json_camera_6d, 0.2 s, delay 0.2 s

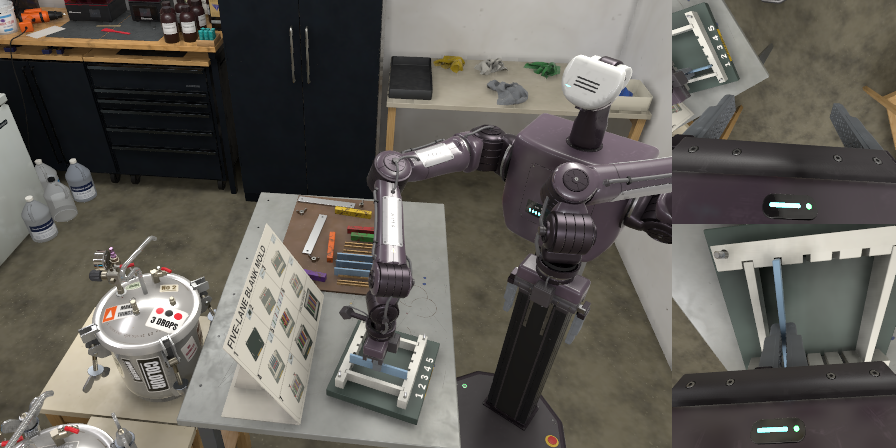R 102 341 1307, 1 78 62, 36 -58 73, 5. L 375 177 993, 1 78 62, 76 40 -51, 110. Base. Camera 1162, -1 -78 -62
{"right": {"position": [0.102, 0.341, 1.307], "rotation": [-0.932, -0.222, 0.287, 0.363, -0.581, 0.728], "gripper": 0.005}, "left": {"position": [0.375, 0.177, 0.993], "rotation": [0.652, -0.476, 0.590, 0.758, 0.402, -0.513], "gripper": 0.110}, "base": [0.000, 0.000, 0.000]}

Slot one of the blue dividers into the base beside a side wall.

{"right": {"position": [0.103, 0.349, 1.313], "rotation": [-0.932, -0.222, 0.287, 0.363, -0.581, 0.728], "gripper": 0.000}, "left": {"position": [0.375, 0.177, 0.992], "rotation": [0.652, -0.475, 0.591, 0.758, 0.402, -0.513], "gripper": 0.110}, "base": [0.000, 0.000, 0.000]}
